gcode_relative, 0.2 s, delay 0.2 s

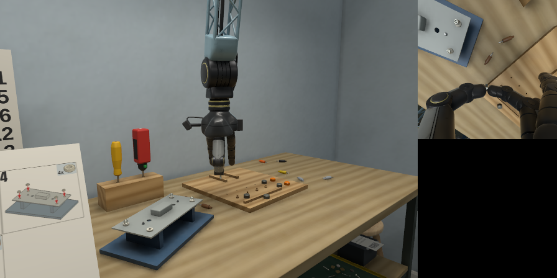R 634 -225 111, 0 -1 -100, 34 -94 1, 1, tips 0 -14 158, 30 111 168, 0 10 160, -30 111 167. Camera 296 537 349, 43 -89 -17, -90 -43 -2

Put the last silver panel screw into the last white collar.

G91 G1 X5.7 Y51.7 Z0.3 A0.2 B0.3 C6.2 S0.0
